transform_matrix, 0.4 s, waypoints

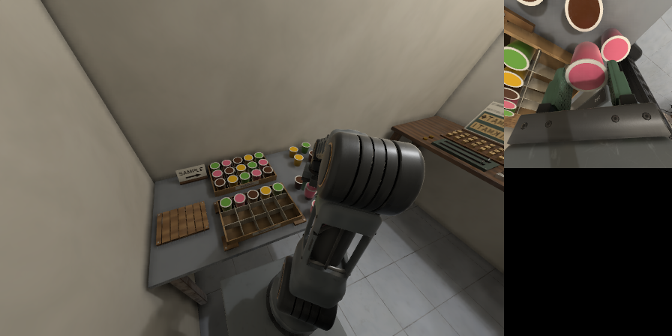R 354 -222 133, 0 -1 -100, -69 -73 1, 50. Camera 18 141 662, 68 -22 -70, -31 -95 0
matrix: 0.727 -0.687 -0.003 0.354 -0.687 -0.726 -0.005 -0.222 0.001 0.006 -1.000 0.133; gripper: 0.050

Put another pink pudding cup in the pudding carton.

matrix: 0.727 -0.687 0.002 0.382 -0.687 -0.727 -0.007 -0.137 0.006 0.003 -1.000 0.118; gripper: 0.048
